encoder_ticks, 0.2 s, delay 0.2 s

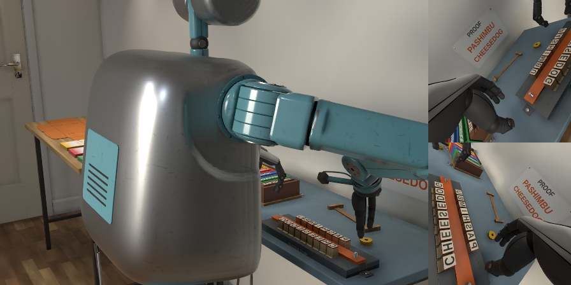R joints 86 47 -103 123 35 -54 61, 449 -112 79, 0 -1 -100, 83 56 0, 44, tips 15 17 125, 24 76 125, 6 76 125. L joints 61 68 -81 140 26 -66 67, 399 211 92, 1 0 -100, -96 27 -1, 44, tips 16 -17 125, 24 -76 126, 7 -76 126. Torso joints 256. Base. Camera -433 -982 589, 47 85 -24, 87 -49 -3
3022,2580,872,3452,2449,1433,2741,44,15,17,125,24,76,125,6,76,125,2746,2818,1126,3639,2339,1299,2806,44,16,-17,125,24,-76,126,7,-76,126,256,0,0,2048

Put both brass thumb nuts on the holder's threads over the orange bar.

3177,2462,726,3207,2935,1735,2143,44,15,17,125,24,75,125,6,77,125,2790,2992,1100,3541,2604,1618,2398,44,15,-17,125,24,-76,125,6,-77,125,256,0,0,2048
